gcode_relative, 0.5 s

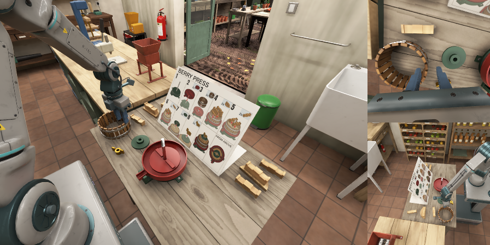R 379 318 104, 0 0 -100, 31 -95 0, 35. Base. Camera 222 -280 582, 49 56 -67, 76 -65 0

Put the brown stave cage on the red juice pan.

G91 G1 X-1.5 Y5.0 Z-0.6 A0.0 B0.1 C0.6 S35.0
